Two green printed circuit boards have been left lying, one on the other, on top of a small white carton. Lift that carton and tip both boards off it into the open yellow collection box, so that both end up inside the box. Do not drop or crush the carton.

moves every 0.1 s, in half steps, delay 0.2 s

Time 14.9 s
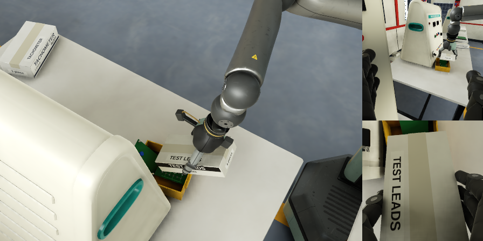C554 R512722384472595514539498592095t500441645i523553647m500553647r477553647e555635439 L636664308402507518519502598126t500576645i523426647m500426647r477426647e756712309

R435504539512504533500e498504488
R428506545513504532500
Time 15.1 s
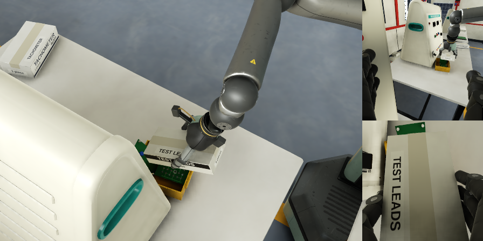C554 R503723389458589520541498591095t500441645i523553647m500553647r477553647e555635438 L636664308402507518519502598126t500576645i523426647m500426647r477426647e756712309

R422504549513504530500
R418504549512502527500e496526498
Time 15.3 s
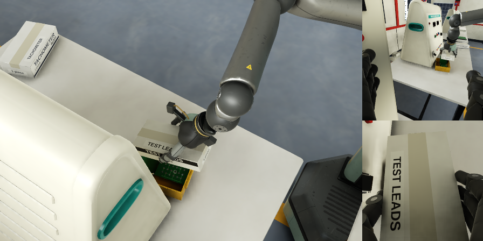C554 R496724392451584524542499591095t500441645i523553647m500553647r477553647e555636438 L636664308402507518519502598126t500576645i523426647m500426647r477426647e756712309

R413504550507502520500e494544513
R412502553502502510500e494544515
